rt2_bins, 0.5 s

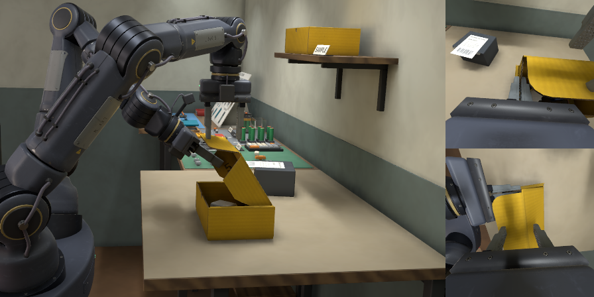R 468 45 206, 0 0 -100, 100 -3 0, 58. L 466 122 124, 83 0 -56, 1 -100 1, 2. Base. Camera 287 -1143 404, 15 97 -19, 99 -14 3

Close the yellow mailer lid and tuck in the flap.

0 126 126 119 128 128 135 127 128 128 128 128 128 128 213 128 128 128
